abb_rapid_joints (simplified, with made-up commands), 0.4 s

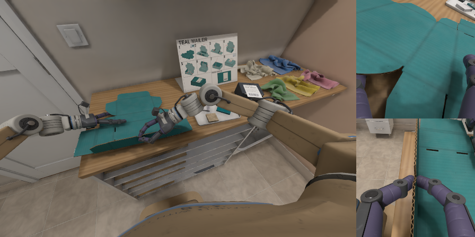R joints 60 25 -63 96 -52 7 144, 380 47 79, -5 88 -47, 100 6 0, 0, tips 0 -6 144, 0 6 145. L joints 64 34 -66 53 -43 34 148, 569 158 34, 32 -86 -39, -84 -45 31, 126, tips 0 75 146, 0 -75 147. Torso joints 466. Base. Camera 100 -21 482, 63 -19 -76, -28 -96 0
T_ROB_R: MoveAbsJ [59.8,24.6,-62.8,95.8,-52.1,6.6,143.9], v10, fine, tool0;
T_ROB_R: g_MoveTo 0.0;
T_ROB_R: Set_thumb [0.0,-6.5,144.2];
T_ROB_R: Set_index [0.0,6.0,145.5];
T_ROB_L: MoveAbsJ [63.7,33.8,-66.4,53.3,-43.1,34.3,147.6], v10, fine, tool0;
T_ROB_L: g_MoveTo 126.1;
T_ROB_L: Set_thumb [0.0,74.8,146.3];
T_ROB_L: Set_index [0.0,-74.8,146.9];
Set_torso [466.1];
Set_base [0.0,0.0,0.0];

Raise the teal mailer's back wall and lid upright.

T_ROB_R: MoveAbsJ [56.3,24.5,-64.4,93.7,-49.9,6.3,139.2], v80, fine, tool0;
T_ROB_R: Set_thumb [0.0,22.5,124.3];
T_ROB_R: Set_index [0.0,-37.1,110.3];
T_ROB_L: MoveAbsJ [56.8,38.1,-64.1,66.6,-34.2,22.7,138.7], v150, fine, tool0;
T_ROB_L: Set_thumb [0.0,74.2,146.1];
T_ROB_L: Set_index [0.0,-73.7,146.9];
Set_base [0.1,0.2,0.0];
